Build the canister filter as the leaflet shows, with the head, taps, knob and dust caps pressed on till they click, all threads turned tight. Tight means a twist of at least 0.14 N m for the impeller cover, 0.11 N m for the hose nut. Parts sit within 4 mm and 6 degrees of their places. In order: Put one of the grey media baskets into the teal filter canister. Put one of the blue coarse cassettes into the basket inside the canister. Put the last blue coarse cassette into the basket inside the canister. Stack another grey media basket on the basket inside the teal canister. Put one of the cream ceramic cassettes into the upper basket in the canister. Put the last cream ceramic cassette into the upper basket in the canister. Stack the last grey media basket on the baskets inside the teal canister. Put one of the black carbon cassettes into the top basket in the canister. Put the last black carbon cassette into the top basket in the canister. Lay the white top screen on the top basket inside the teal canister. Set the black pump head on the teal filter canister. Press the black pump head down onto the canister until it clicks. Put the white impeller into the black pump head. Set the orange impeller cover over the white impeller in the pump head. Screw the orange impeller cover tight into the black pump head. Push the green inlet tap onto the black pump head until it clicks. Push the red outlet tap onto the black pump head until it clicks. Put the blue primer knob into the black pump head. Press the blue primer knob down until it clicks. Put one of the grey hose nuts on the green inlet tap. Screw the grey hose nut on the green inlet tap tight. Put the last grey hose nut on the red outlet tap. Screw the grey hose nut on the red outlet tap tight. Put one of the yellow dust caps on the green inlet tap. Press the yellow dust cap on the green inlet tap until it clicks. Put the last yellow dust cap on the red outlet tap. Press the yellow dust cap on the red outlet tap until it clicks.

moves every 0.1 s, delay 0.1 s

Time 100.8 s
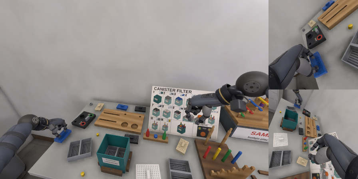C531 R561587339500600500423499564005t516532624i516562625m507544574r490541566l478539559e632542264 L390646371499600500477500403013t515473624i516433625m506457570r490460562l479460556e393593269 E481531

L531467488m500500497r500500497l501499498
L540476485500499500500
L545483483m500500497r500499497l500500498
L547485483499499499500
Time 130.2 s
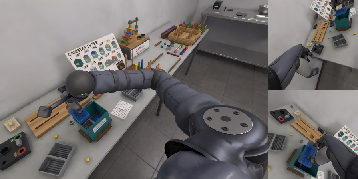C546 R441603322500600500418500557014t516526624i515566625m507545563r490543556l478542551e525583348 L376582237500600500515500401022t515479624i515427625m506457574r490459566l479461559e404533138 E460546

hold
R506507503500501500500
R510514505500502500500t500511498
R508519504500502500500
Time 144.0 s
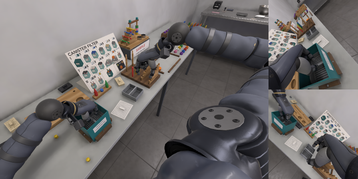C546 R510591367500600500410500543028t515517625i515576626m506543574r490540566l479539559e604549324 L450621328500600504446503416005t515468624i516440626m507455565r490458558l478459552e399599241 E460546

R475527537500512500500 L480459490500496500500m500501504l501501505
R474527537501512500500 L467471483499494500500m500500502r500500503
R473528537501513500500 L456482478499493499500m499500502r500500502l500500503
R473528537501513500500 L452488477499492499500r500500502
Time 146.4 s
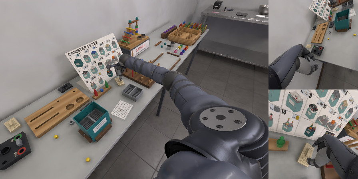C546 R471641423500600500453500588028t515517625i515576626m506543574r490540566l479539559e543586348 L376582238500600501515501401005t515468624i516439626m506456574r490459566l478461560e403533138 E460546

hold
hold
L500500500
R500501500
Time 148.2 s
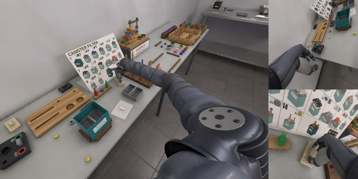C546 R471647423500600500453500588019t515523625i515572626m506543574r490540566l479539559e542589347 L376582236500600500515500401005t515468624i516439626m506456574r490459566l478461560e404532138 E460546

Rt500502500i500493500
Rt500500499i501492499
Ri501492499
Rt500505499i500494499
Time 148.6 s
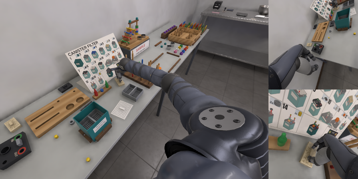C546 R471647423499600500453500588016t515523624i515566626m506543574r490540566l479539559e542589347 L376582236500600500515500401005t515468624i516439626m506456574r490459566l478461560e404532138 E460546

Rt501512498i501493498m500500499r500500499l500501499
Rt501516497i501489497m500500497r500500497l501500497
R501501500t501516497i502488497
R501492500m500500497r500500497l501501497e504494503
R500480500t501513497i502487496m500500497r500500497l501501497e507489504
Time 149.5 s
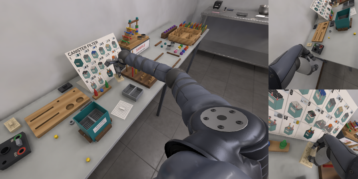C546 R470629418500600500451500587014t515526625i515565626m506544568r490540560l479540554e547582349 L376582236500600500515500401005t515468624i516439626m506456574r490459566l478461560e404532137 E460546

R490469465500495500500
R488477460500494500500m500500497r500501498l500501498
R487484455499494500500
R487488453499494500500e508497500
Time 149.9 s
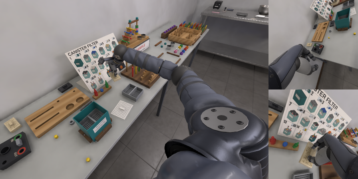C546 R465618401500600501444499583014t515526625i515565626m506544564r490541557l479541551e553580349 L376582236500600500515500401005t515468624i516439626m506456574r490459566l478461560e404532137 E460546

R487491452499493500500m500501498r499501499l500501499
R487491452499493500500
R486491452499493500500
R486491452499493500500
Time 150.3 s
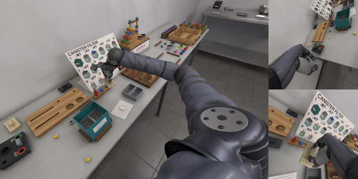C546 R459614380499600500436499577015t515526625i515565626m506545562r490542556l478542551e554580349 L376582236500600500515500401005t515468624i516439626m506456574r490459566l478461560e404532137 E460546

R486491452500494500500
R486491453500494500500
R486490453499493500500 L500500500
R487490453499493499500e483499502
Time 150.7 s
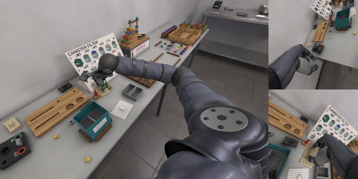C546 R453610359499600500429499570015t515526625i515565626m506545562r490542556l478542551e550582349 L376582236500600500515500401005t515468624i516439626m506456574r490459566l478461560e404532138 E460546

R487490452500493499500
R486490452500494500500
R486491453499494500500
R487491454499493500500
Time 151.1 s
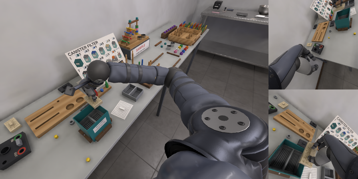C546 R448606338500600500423500563015t515526625i515565626m506545562r490542556l478542551e539583349 L376582237500600500515500401005t515468624i516439626m506456574r490459566l478461560e404532138 E460546

R488497458500494500500
R490504464500495500500
R494513477
R498519491
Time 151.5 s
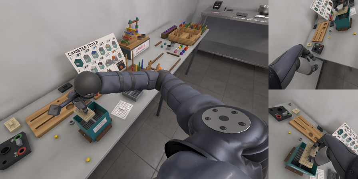C546 R443608323500600500418500558015t515526625i515565626m506545562r490542556l478542551e530586348 L376582237500600500515500401005t515468624i516439626m506456574r490459566l478461560e405532138 E460546

R500515499
hold
hold
hold
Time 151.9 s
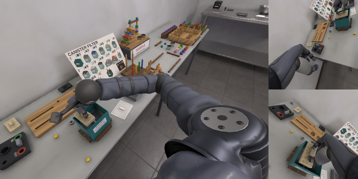C546 R443611323500600500418500558015t515526625i515565626m506545562r490542556l478542551e531588347 L376582236500600500515500401005t515468624i516439626m506456574r490459566l478461560e404532137 E460546

R499505500
R499510500e503501500
R500510500
R500506500
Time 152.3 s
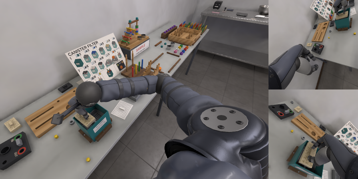C546 R443615323500600500418500557015t515526625i515565626m506545562r490542556l478542551e532588347 L376582237500600500515500401005t515468624i516439626m506456574r490459566l478461560e404532137 E460546

R500508500
R500512500
R501523500
R501531500
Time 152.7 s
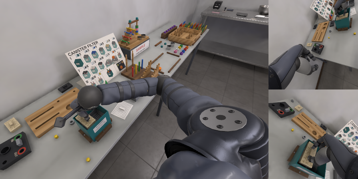C546 R443621323500600500418500558015t515526625i515565626m506545562r490542556l478542551e534591345 L376582237500600500515500401005t515468624i516439626m506456574r490459566l478461560e405532138 E460546

R500523500
R500510500
R500507500
R500511500
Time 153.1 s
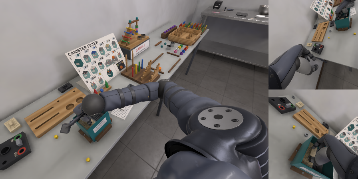C546 R443628323500600500418500558015t515526625i515565626m506545562r490542556l478542551e535595344 L376582237500600500515500401005t515468624i516439626m506456574r490459566l478461560e404532138 E460546

R500516500t502514497i501488497r500501499
R500519500
R501515500
R500507500
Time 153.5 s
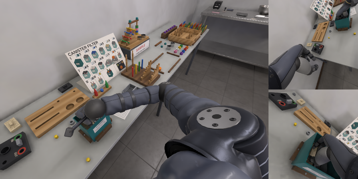C546 R443635323500600500418500557014t516526625i515566626m506545562r490543556l478542550e537598342 L376582236500600500515500401005t515468624i516439626m506456574r490459566l478461560e404532137 E460546

R500503499
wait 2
Rt500506499i501493499
Rt500499500i500499500
Rt500498500i500501500
R500499500t500497500i500503500
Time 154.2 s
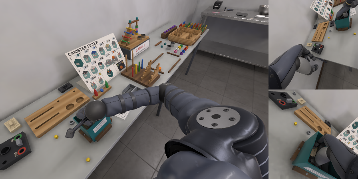C546 R443636323499600500418500558016t516525625i515567626m506545562r490543556l478542550e537598342 L376582237500600500515500401005t515468624i516439626m506456574r490459566l478461560e404532138 E460546

R500489500t500497500i500504500
R500476500t500495500i500507500m500499503r500499502l500499501e495488507
R500463500t500497499i500505499m500499507r501497503l501498505
R502456501i501502499m500499509r500498506l500499504
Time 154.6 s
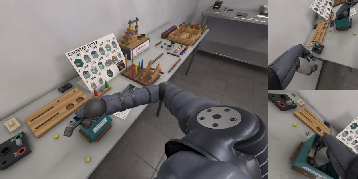C546 R443629323500600500418500558023t515521625i515572626m506544564r490542557l478541551e535594344 L376582237500600500515500401005t515468624i516439626m506456574r490459566l478461560e404532137 E460546

R509455504500499500500r500499504l501498504
R518458508500498500500t500501500i500499500m500500505l500499504
R530468514500496499500r500500502l501499504
R540478518500495499500m500500502r500500502l500501503
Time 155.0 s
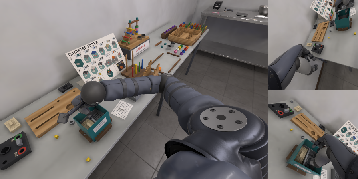C546 R448610325499600500417499556023t515520624i515573625m506543573r490540561l478539557e540585349 L376582237500600500515500401005t515468624i516439626m506456574r490459566l478461560e405532138 E460546

R545483519499495500500r500500502l501500502e556478503
R545483519499495500500r500500502
R544482519500495500500r500500502
R543483519500495500500r500500502
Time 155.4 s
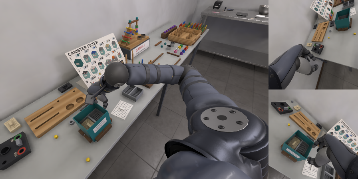C546 R467602334500600500413500549022t516521624i515573625m506543574r490540564l479539559e565575348 L376582236500600500515500401005t515468624i516439626m506456574r490459566l478461560e404532137 E460546

R543483519500495500500
R544483519500495499500
R545483519500495499500
R544482520500495500500
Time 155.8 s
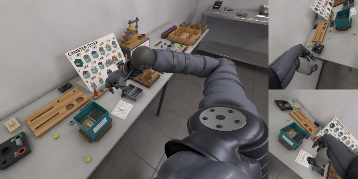C546 R487595342500600500409500542022t516521624i515573625m506543574r490540566l479539560e590562338 L376582237500600500515500401005t515468624i516439626m506456574r490459566l478461560e404532137 E460546

R544482520499496500500
R543483519499496500500
R540484517500495500500
R536486515500495500500e520478469
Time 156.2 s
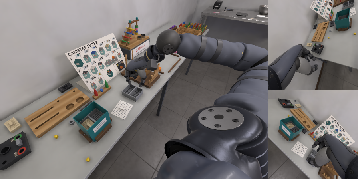C546 R506587351500600500407500536022t516521624i515573625m506543574r490540566l479539560e607545321 L376582237500600500515500401005t515468624i516439626m506456574r490459566l478461560e404532138 E460546

R529489513e514488477
R521492510500498499500
R512496505500498499500
hold
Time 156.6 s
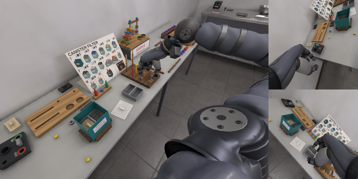C546 R517582356500600500405500532022t516521624i515573625m506543574r490540566l479539560e611542313 L376582237500600500515500401005t515468624i516439626m506456574r490459566l478461560e404532138 E460546

hold
hold
B500500496
B500500485
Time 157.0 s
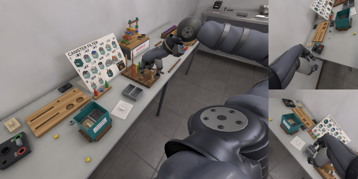C546 R517582356500600500405500531022t516521624i515573625m506543574r490540566l479539560e611542313 L376582237500600500515500401005t515468624i516439626m506456574r490459566l478461560e404532138 E460546

B500500468
R501500501 L501500501 B500500453
R502501501 L501500502 B500500442
B500500435
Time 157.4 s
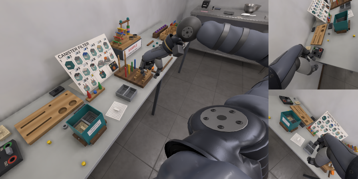C546 R518582356500600500405500531022t516521624i515573625m506543574r490540566l479539560e613542311 L376582237500600500515500401005t515468624i516439626m506456574r490459566l478461560e402532140 E460546

R501500500 B500500431
L500499500 B500500432
B500500438
B500500448
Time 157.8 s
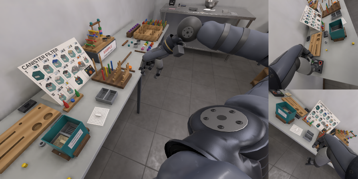C546 R518582356500600500405500531022t516521624i515573625m506543574r490540566l479539560e613542311 L376582237500600500515500401005t515468624i516439626m506456574r490459566l478461560e402532140 E460546

B500500460
B500500475
L500501498 B500500490
R498499499
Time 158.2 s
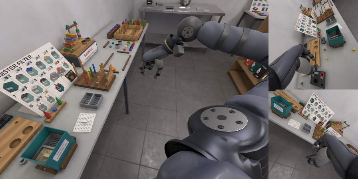C546 R518583356500600500405500531022t516521624i515573625m506543574r490540566l479539560e611541313 L376582237500600500515500401005t515468624i516439626m506456574r490459566l478461560e404532138 E460546

hold
hold
L500499500
hold
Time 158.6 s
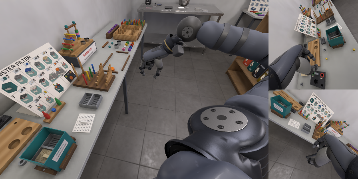C546 R517582356500600500405500531022t516521624i515573625m506543574r490540566l479539560e611542314 L376582237500600500515500401005t515468624i516439626m506456574r490459566l478461560e404532138 E460546

hold
R500500500
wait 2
E503499
E517498
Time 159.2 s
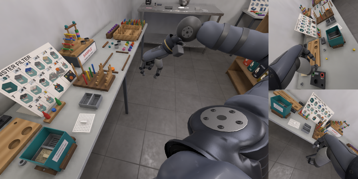C546 R518582356500600500405500531022t516521624i515573625m506543574r490540566l479539560e611542313 L376582237500600500515500401005t515468624i516439626m506456574r490459566l478461560e404532138 E460546

E544496
E576493
E607489
E631487
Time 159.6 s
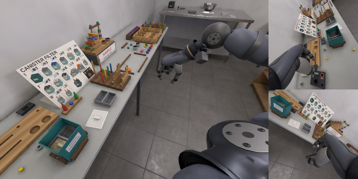C544 R550583346500600500417500556022t516521624i515573625m506543574r490540566l479539560e629542280 L382583270500600500488500401005t515468624i516439626m506456574r490459566l478461560e382532167 E476544

E646486
E650486
E643486
E626488
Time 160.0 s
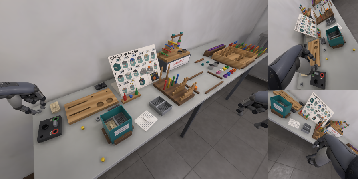C541 R609584294500600500466500594022t516521624i515573625m506543574r490540566l479539560e633543194 L428584332500600500431500428005t515468624i516439626m506456574r490459566l478461560e367534249 E512541

E599490
E564494
hold
hold
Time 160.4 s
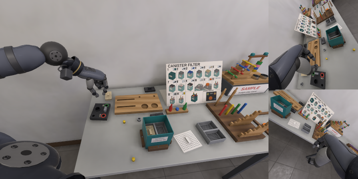C539 R623585253500600500501500600022t516521624i515573625m506543574r490540566l479539560e612544151 L467584351500600500410500455005t515468624i516439626m506456574r490459566l478461560e381534293 E532539

hold
hold
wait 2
L500501501500499500500t500501500i500499500
L499506509502495501500t500509500i499491500
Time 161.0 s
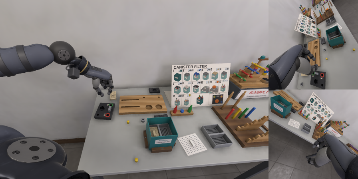C539 R624585251500600500502500600022t516521624i515573625m506543574r490540566l479539560e611544149 L468585351500600500410500456005t515468624i516439626m506456574r490459566l478461560e382534295 E533539

L498513519504491502500t500515500i499485500
L497520529505486503500
L496525537506482504500
L496527541507480505500
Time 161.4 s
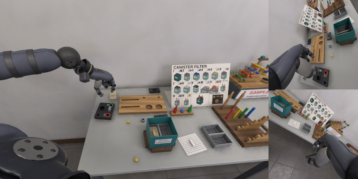C539 R624585251500600500502500600022t516521624i515573625m506543574r490540566l479539560e611544149 L467593363495600506421500439027t515482624i515424626m506456574r490459566l478461560e384536301 E533539

L496528542507480506500
L496529542506479506500
L496529542506479507500
L495528543506479508500
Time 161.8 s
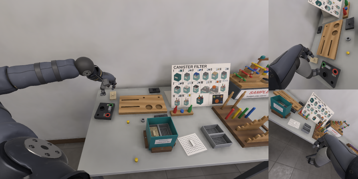C539 R624585251500600500502500600022t516521624i515573625m506543574r490540566l479539560e611544149 L464605382483598512443500418028t515483624i515424626m506456574r490459566l478461560e390556315 E533539

L495529544505479508500e532566527
L497529543504479508500
L498528543504479509500
L497529543503479509500
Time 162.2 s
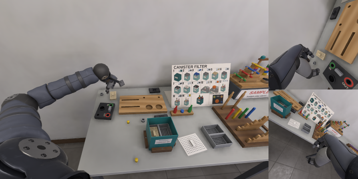C539 R624585251500600500502500600022t516521624i515573625m506543574r490540566l479539560e611544149 L462618401469595509471500404028t515483624i515424626m506456574r490459566l478461560e405581325 E533539

L497529543503480509500
L497529544502480510500
L497529543501480510500
L498529536501483508500
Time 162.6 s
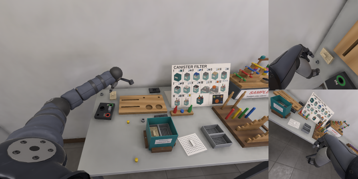C539 R624585251500600500502500600022t516521624i515573625m506543574r490540566l479539560e611544149 L460631419455589498502499400028t515483624i515424626m506456574r490459566l478461560e428591335 E533539

L499530527501488506500
L499527514501493503500
L499522505
L499513501
